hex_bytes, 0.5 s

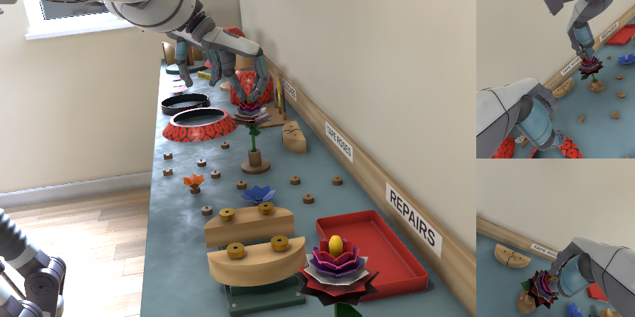R -8 302 1080, 7 100 -1, 99 -7 -11, 5, tips 22 45 154, 34 71 155, 9 70 155. L -138 308 1287, 0 100 0, -99 0 10, 47, tips 21 -24 153, 34 -92 155, 9 -92 155. Base. Camera 503, -4 40 92, 99 10 0

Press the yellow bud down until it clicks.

8047FB7FD800800800FFF7FF8127F37FC81C7F78008008008008008008008008009A0800800800800800800800800800800800800
